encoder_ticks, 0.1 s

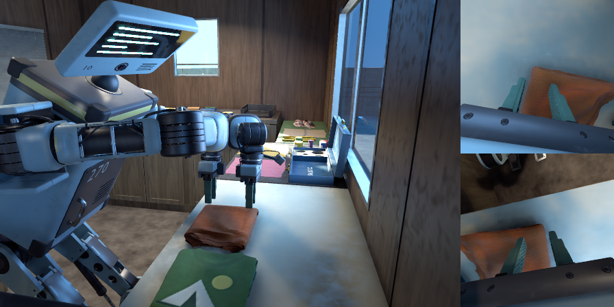R joints 126 -6 -100 91 -84 86 -81, 394 93 852, -1 -12 -99, 6 99 -12, 40. L joints 106 26 -77 96 -99 92 64, 522 80 851, 0 -12 -99, -6 -99 12, 41. Torso joints 359. Base. Camera 606 -828 1256, -15 95 -27, 99 16 -1
3479,1975,906,3083,1095,3023,1132,40,3259,2348,1173,3136,920,3092,2771,41,359,0,0,2048

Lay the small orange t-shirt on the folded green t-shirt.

3467,1971,896,3077,1084,3014,1131,40,3247,2346,1167,3132,908,3081,2768,41,359,0,0,2048
